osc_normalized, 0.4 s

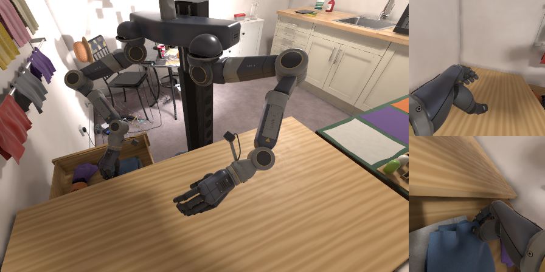R 478 -48 712, 14 3 -99, 96 24 14, 0, tips 16 40 123, 21 55 125, 4 56 125, -12 51 122, -28 53 109. L 453 397 951, 35 -70 -62, -92 -13 -37, 69, tips 15 -5 125, 21 -89 125, 4 -89 126, -13 -90 122, -27 -88 110. Base. Camera 660 625 1449, -59 -44 -67, -58 82 -3

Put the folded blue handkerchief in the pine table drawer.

[0.026, 0.000, -0.004, 0.021, -0.054, -0.001, 0.86, -0.012, -0.081, 0.026, 0.004, 0.061, 0.014, 0.003, 0.031, 0.008, 0.000, 0.047, 0.000, 0.005, 0.034, 0.000, 0.000, 0.000, 0.000, 0.000, 0.000, 0.000, -0.46, 0.000, 0.000, 0.000, 0.000, 0.000, 0.000, 0.000, 0.000, 0.000, 0.000, 0.000, 0.000, 0.000, 0.000, 0.000, 0.000, 0.000, 0.000]
